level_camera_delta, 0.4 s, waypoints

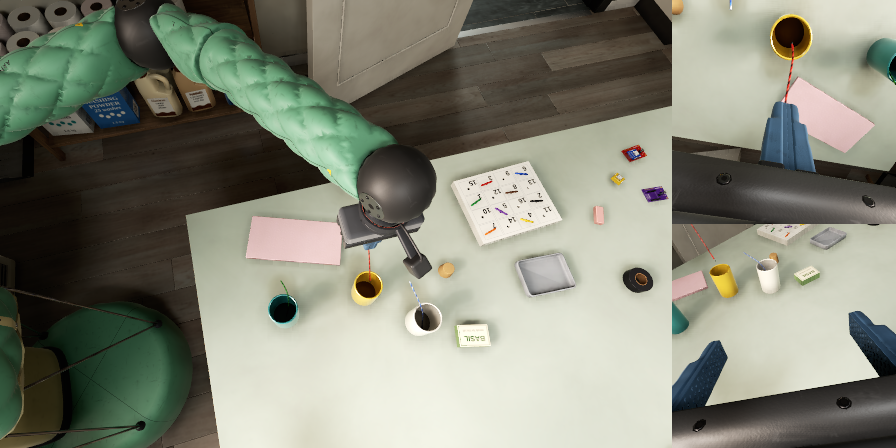R 93 564 -214, 41 44 80, 91 -10 -41, 110. L 85 581 205, -1 100 2, -97 -1 -26, 0. Camera 778, 5 93 37, 100 -5 0

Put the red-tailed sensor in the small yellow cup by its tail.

R500500500500500500500 L502538495
